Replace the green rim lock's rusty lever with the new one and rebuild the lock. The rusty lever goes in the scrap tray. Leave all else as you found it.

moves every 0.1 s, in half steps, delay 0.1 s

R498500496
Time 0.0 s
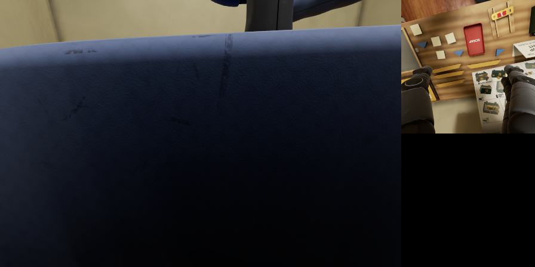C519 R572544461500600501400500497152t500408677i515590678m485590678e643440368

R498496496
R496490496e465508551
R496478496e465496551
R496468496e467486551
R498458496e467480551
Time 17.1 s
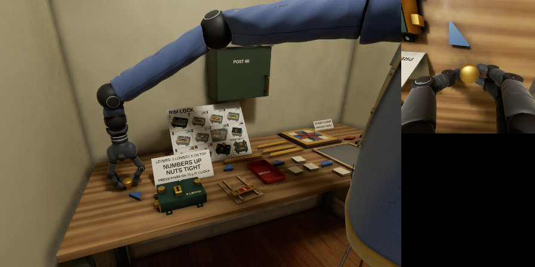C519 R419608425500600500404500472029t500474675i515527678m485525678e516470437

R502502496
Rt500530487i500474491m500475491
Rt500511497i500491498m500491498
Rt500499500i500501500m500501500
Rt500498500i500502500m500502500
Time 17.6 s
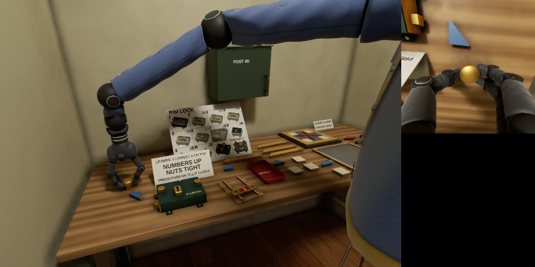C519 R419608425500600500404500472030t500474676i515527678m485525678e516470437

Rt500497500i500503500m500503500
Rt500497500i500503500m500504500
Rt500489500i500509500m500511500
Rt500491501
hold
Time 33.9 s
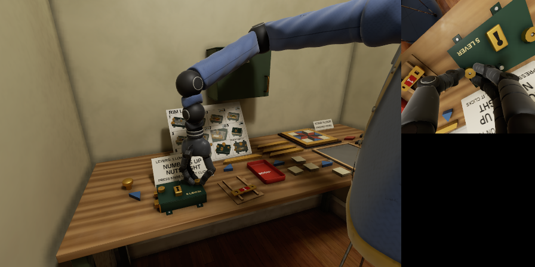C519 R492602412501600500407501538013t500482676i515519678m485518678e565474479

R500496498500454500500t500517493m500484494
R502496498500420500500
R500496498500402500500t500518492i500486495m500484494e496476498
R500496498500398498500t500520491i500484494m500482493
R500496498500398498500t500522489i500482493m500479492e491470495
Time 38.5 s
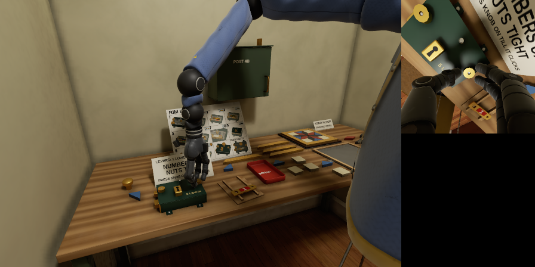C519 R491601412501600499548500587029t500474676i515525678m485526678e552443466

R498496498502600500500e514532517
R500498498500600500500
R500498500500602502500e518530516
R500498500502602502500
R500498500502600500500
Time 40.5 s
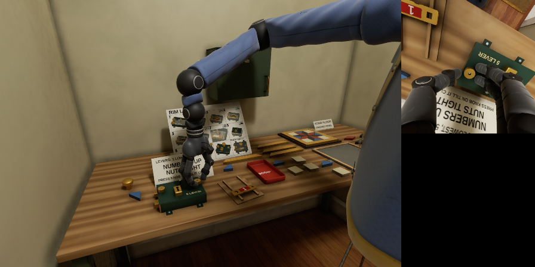C519 R492601413501600500416500446029t500474676i515525678m485526678e565471478

R499498494502602500500
R499498494502600500500
R500498496500602502500e508528503
R502498496500600502500
R502496496500576500500
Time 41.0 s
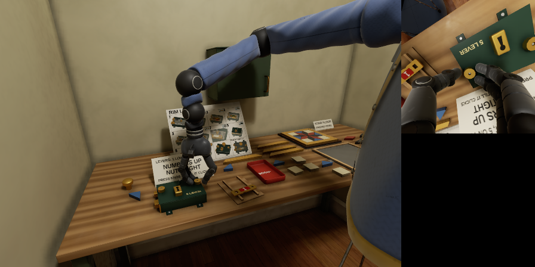C519 R492601412500600500406500534029t500474676i515525678m485526678e567478479

R500496496500536500500
hold
R500498498
Rm500499500
Rt500504500i500496500m500495500e500494500
Re496484498
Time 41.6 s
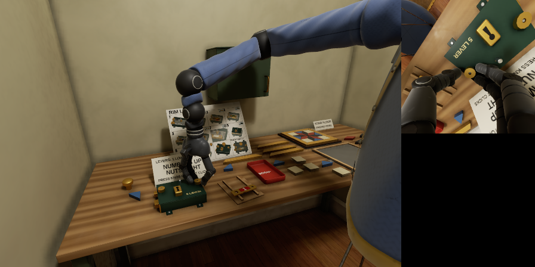C519 R492601412500600499417501556029t500474676i515525678m485526678e568480480

Ri500496500m500495500e492474497
Rt500504500i500496500m500495500e492476497
Ri500496500m500495500
Rt500504501i500501500m500499500
R502498498500476500500t500499500i500499500m500498499e500492500
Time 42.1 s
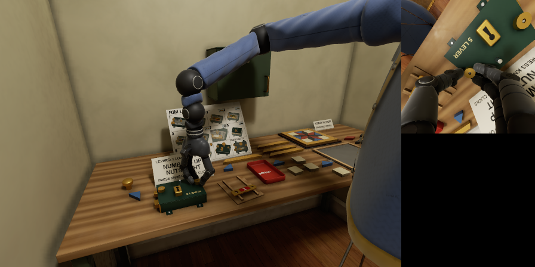C519 R492601412501600500417501556018t500480676i515521678m485520679e566475479

R502498498500438500500t500509496i500491497m500491496
R500498498500412500500t500519491i500483494m500483493
R500496498500402500500t500524489i500480492m500479492e496478496
R500496498500398498500
R500496498500402498500
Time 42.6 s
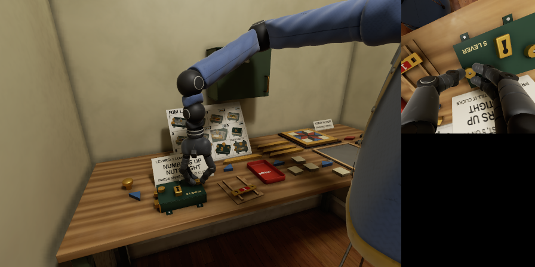C519 R492601413500600500400500504011t500483675i515518677m485516677e565471478

R498496498500406500500i500482493m500480492
R500496496500408500500
R500496496500404500500
R500496496500400498500
R500496496500398498500e489476493
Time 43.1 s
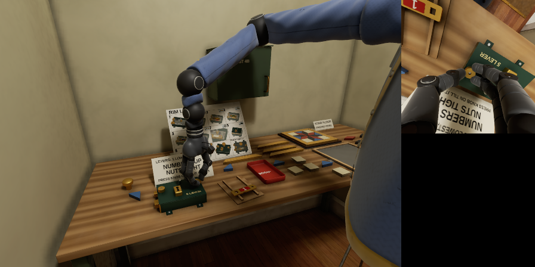C519 R492601413500600500432500426011t500483675i515517677m485516677e564466477

R499496494500398498500
R499496494500398500500e489474493
R499496494500398500500
R499498494500398498500e487470489
R501498494500400498500
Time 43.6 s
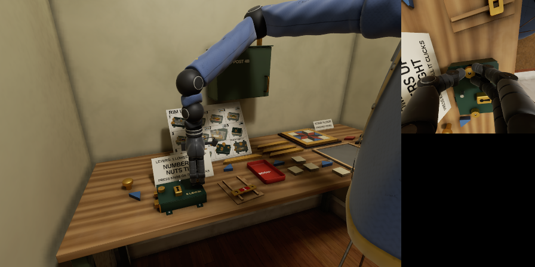C519 R491601413500600500518500402011t500483675i515517677m485515677e560459475

R501496494500398498500e489470489
R501496494498398498500
R501498494500400498500e487474489
R501496494500398498500
R501496494500398498500e484466483
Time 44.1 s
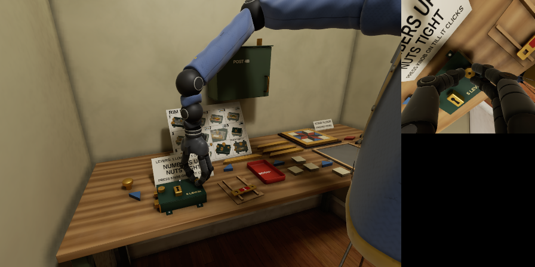C519 R491601413500600500589500454011t500483675i515516677m485515677e556451471

R501498494500398498500
R504496496500398500500
R504496496500398498500e484468481
R504496496500398498500
R504496496500398498500
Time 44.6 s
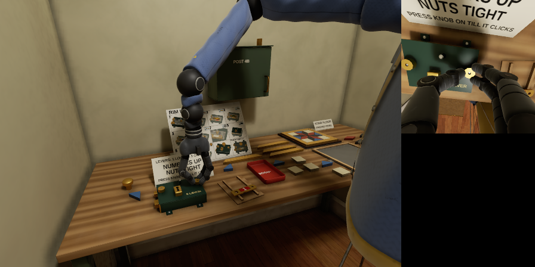C519 R491601412500600500590500544011t500483675i515517677m485515677e552442466

R504496496500398500500e484472479
R504496498500398500500
R502496498500398498500e480468474
R502496498500398498500
R502496498500398500500
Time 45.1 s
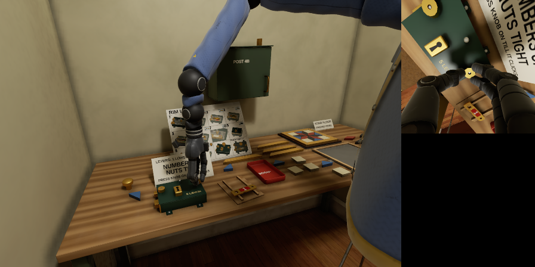C519 R492601412500600500519500598011t500483675i515517677m485515678e547434460

R502496498500406500500e482472474
R500496498502440500500
R500496498502476500500
hold
hold
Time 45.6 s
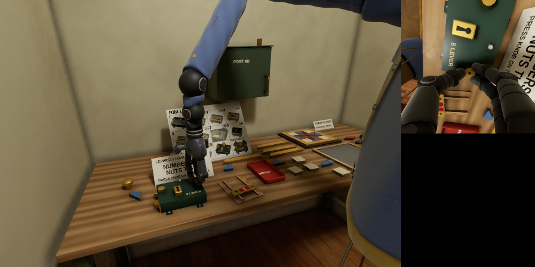C519 R492601412501600500457500590011t500483675i515517677m485515678e543428454

hold
hold
Rt500512495i500491497m500490496e507512511
Rt500499500i500499500m500499500e512518517
Rt500499500i500501500m500501500e514524521
R500498496500506500500t500498500i500503500m500502500e514526523
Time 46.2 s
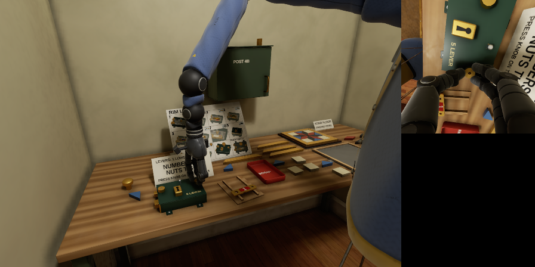C519 R492601412501600500457500590012t500482676i515517678m485516678e545429456

R500498496500542500500t500497500i500504500m500504500
R498498496500580500500t500494500i500506500m500508500
R498498496500600500500t500493501i500507500m500508500
R500500498500602500500t500496501i500504500e518536524
R500498498502602502500m500502500
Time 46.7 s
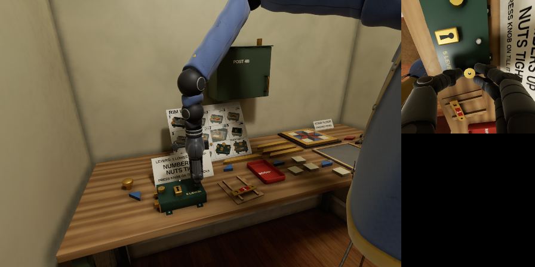C519 R491601412501600499503501600026t500475676i515524678m485524678e549437463

R500498498502604502500t500499500
R498498498500604500500m500499500e516538523
R498498500500604500500
R498498500500604500500
R500498500502604500500e516536519
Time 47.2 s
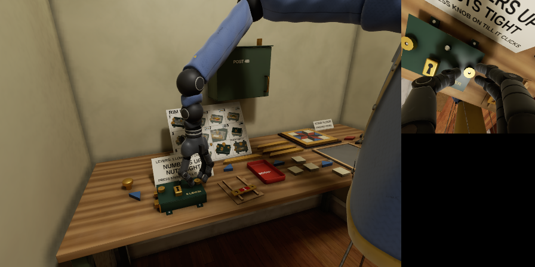C519 R491601412501600500583500556030t500473677i515526678m485526678e554445468

R500498500502604500500
R500498498502602502500e516534517
R502500498500604502500
R500498500500602502500e517530514
R502498502500602500500
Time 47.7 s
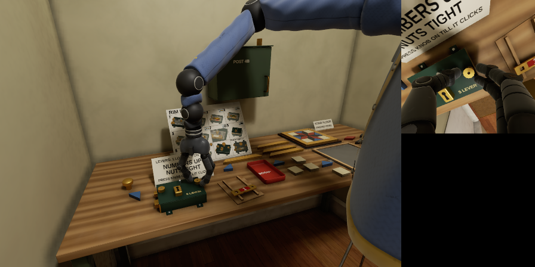C519 R491601413500600500594500466030t500473677i515526678m485525678e558454473

R500496498500602500500
R502498498502602500500e513532513
R504500498502600500500
R502498498500598500500e513526511
R504498498500598500500
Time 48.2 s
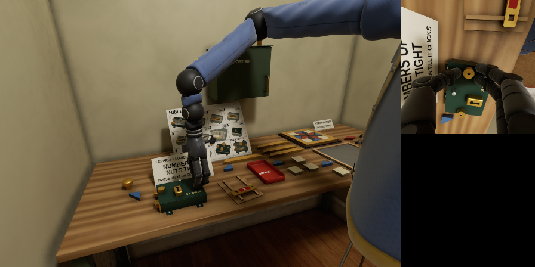C519 R491601413500600500529500404030t500473677i515526678m485525678e562462476

R502496498500592500500
R502500498502556500500
R500498498
R500496496500502500500
hold
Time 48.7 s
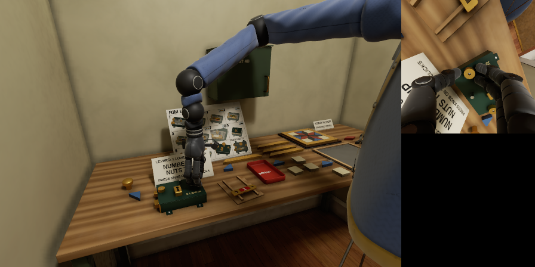C519 R492601413501600500470500405030t500473677i515526678m485525678e563467477

Rt500505500i500495500m500494500
hold
R500498498t500505500i500495500m500494500
Rt500505500i500495500m500494500
Rt500505500i500495500m500494500
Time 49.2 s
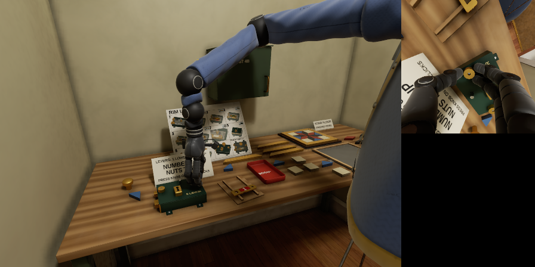C519 R492601413501600500470500405021t500478676i515521678m485520678e564467478

Rt500505500i500495500m500499499
R500498498500492500500t500499500i500495500m500500499
R500498498500456500500i500498500e496486496
R498498498500420500500t500511496i500493497m500489497
R498498496500404500500t500520492i500488495m500484495
